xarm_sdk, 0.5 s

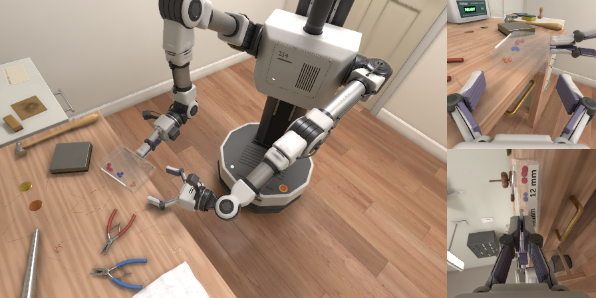R 643 -329 33, 98 -15 -16, -16 3 -99, 4. L 707 -235 17, 7 -100 -7, -100 -7 0, 96. Camera 1018 47 694, -60 -19 -78, -41 91 10
right.set_servo_cartesian([643.3, -328.5, 32.5, -99.3, 0.1, -98.6])
right.set_gripper_position(31)
left.set_servo_cartesian([706.5, -234.8, 16.6, -178.2, -86.1, -87.9])
left.set_gripper_position(850)

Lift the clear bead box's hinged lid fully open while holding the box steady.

right.set_servo_cartesian([643.9, -323.8, 31.2, -99.9, 0.4, -94.7])
right.set_gripper_position(0)
left.set_servo_cartesian([706.7, -235.8, 15.5, -177.2, -86.2, -88.9])
